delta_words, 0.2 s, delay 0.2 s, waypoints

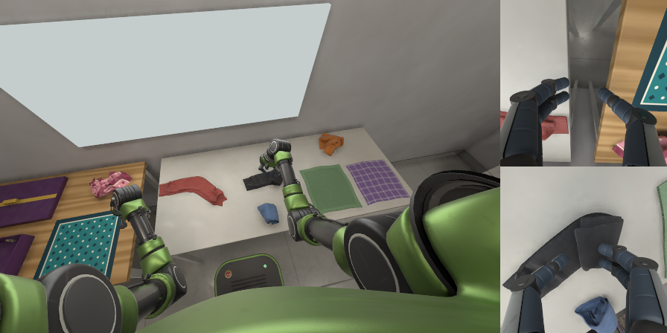R 119 844 500, 22 97 -5, 94 -23 -24, 45, tips 0 -32 145, 12 30 146, -12 30 147. L -522 818 244, 0 100 0, -99 0 -15, 42, tips 0 30 145, 12 -29 147, -12 -29 147. Base. Head -11 57. Camera 1700, 0 84 54, 100 0 0

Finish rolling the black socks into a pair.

R right 10 up 18 near 2 tipaway 2 tipleft 8 open 1t500500500i500500500m500500500 L right 0 tipaway 0 open 1t500500500i500500500m500500500 B500500500
